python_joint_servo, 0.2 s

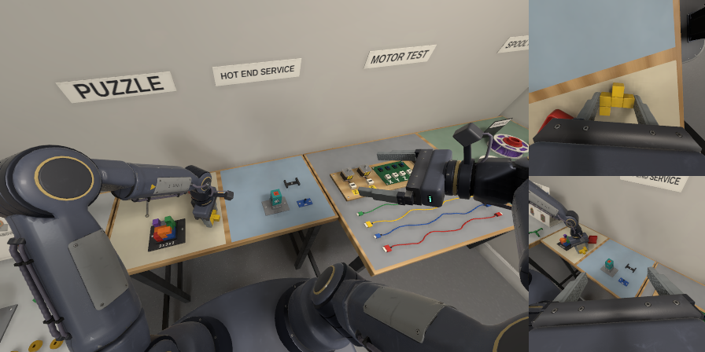R joints 53 -30 -11 115 43 88 68, 258 -342 345, 71 47 -52, 61 -79 12, 110. L joints -16 44 3 103 149 -44 -70, 447 74 18, 0 0 -100, -92 38 0, 59. Torso joints 501. Base. Camera 46 -22 671, 63 -18 -76, -27 -96 0
right.servo_j([0.923, -0.519, -0.198, 1.999, 0.754, 1.539, 1.180])
right.gripper.move(0.110)
left.servo_j([-0.285, 0.763, 0.052, 1.793, 2.600, -0.775, -1.214])
left.gripper.move(0.059)
torso.move(0.501)
base.move(0.000, 0.000, 0.000)

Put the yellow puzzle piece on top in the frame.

right.servo_j([0.923, -0.519, -0.198, 1.999, 0.754, 1.538, 1.179])
left.servo_j([-0.277, 0.766, 0.062, 1.793, 2.592, -0.778, -1.208])
left.gripper.move(0.052)
